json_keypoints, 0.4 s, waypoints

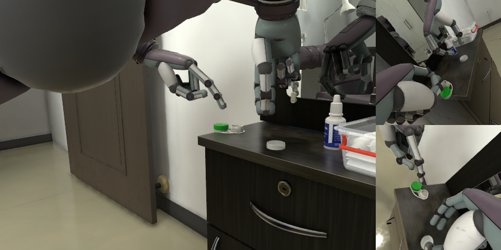R 638 -474 691, -16 -6 -98, 92 34 -18, 30, tips 15 20 140, 24 65 141, 6 64 140, -9 33 70, -23 32 63. L 685 -289 661, 6 -28 -96, -33 90 -28, 0, tips 34 -89 105, 29 -117 141, 5 -31 67, -9 -29 61, -21 -31 56. Camera 92 -680 789, 81 54 -21, 55 -84 -4
{"right": {"points": [657.9, -466.2, 809.4, 615.1, -482.3, 695.7, 661.2, -465.5, 686.9], "thumb": [15.3, 19.7, 139.6], "index": [24.2, 64.6, 140.7], "middle": [6.1, 64.5, 140.2], "ring": [-9.2, 32.5, 70.1], "little": [-22.6, 31.9, 62.9]}, "left": {"points": [677.9, -255.3, 776.0, 681.3, -280.1, 658.2, 687.9, -298.1, 663.9], "thumb": [34.2, -88.6, 105.5], "index": [29.2, -116.8, 140.6], "middle": [5.4, -31.3, 67.3], "ring": [-9.1, -29.1, 61.1], "little": [-21.1, -30.9, 55.8]}}

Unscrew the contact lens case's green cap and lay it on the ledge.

{"right": {"points": [658.0, -466.7, 809.1, 610.7, -484.5, 696.3, 665.9, -464.4, 685.8], "thumb": [70.4, 107.1, 91.0], "index": [26.4, 151.7, 117.8], "middle": [4.7, 162.4, 123.9], "ring": [-17.2, 132.6, 127.5], "little": [-38.6, 97.3, 113.4]}, "left": {"points": [677.9, -255.4, 775.8, 681.3, -280.2, 658.0, 687.9, -298.2, 663.7], "thumb": [34.3, -88.8, 105.3], "index": [29.2, -117.0, 140.6], "middle": [5.4, -31.3, 67.2], "ring": [-9.2, -29.1, 61.0]}}
